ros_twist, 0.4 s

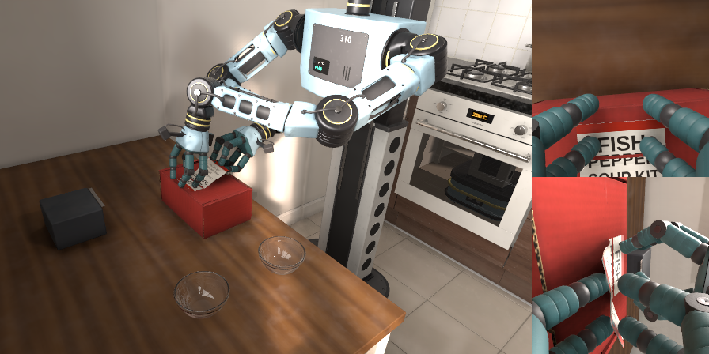R 461 -49 133, 92 3 -38, 38 1 93, 5, tips 18 -15 128, 19 6 126, -19 6 126, -19 -13 128. L 562 -47 115, 28 -1 -96, -6 -100 0, 31, tips 19 24 131, 19 -23 131, -19 -24 131, -19 24 131. Base. Camera 949 720 588, -57 -67 -48, -78 62 6

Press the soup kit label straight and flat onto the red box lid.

right_twist: {linear: {x: 0.000, y: 0.000, z: 0.000}, angular: {x: 0.00, y: 0.00, z: 0.00}}
right_gripper: {position: 0.005}
right_thumb: {thumb_x: 0.000, thumb_y: -0.002, thumb_z: 0.005}
right_index: {index_x: 0.000, index_y: 0.009, index_z: 0.007}
right_middle: {middle_x: 0.000, middle_y: 0.006, middle_z: 0.006}
right_ring: {ring_x: 0.000, ring_y: -0.013, ring_z: 0.010}
left_twist: {linear: {x: 0.000, y: 0.000, z: 0.000}, angular: {x: 0.00, y: 0.00, z: 0.00}}
left_gripper: {position: 0.031}
left_thumb: {thumb_x: 0.000, thumb_y: 0.000, thumb_z: 0.000}
left_index: {index_x: 0.000, index_y: 0.000, index_z: 0.000}
left_middle: {middle_x: 0.000, middle_y: 0.000, middle_z: 0.000}
left_ring: {ring_x: 0.000, ring_y: 0.000, ring_z: 0.000}
cmd_vel: {linear: {x: 0.000, y: 0.000}, angular: {z: 0.000}}
